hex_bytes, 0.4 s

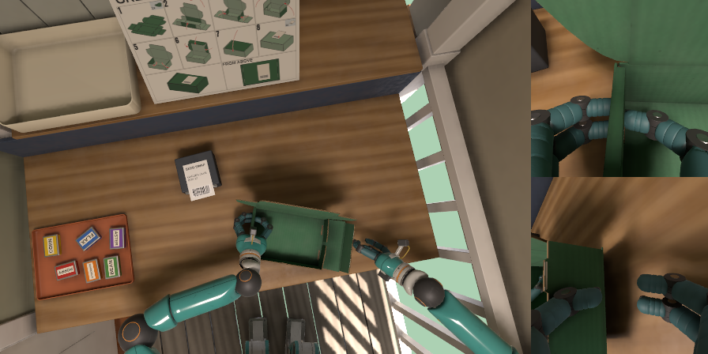R 301 1023 -51, -52 70 50, 75 65 -12, 31, tips 0 -25 129, 12 24 131, -12 24 131. L -25 1055 28, 5 64 76, 99 9 -14, 4, tips 0 11 129, 12 -11 130, -12 -10 130. Base. Camera 1089, 1 99 14, 100 -1 0

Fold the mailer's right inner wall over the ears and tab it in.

80B51B92189AA23851D3B8008447E08007BE7E68007BE7E6800800800800800800FFF800800800800800800800800800800800800
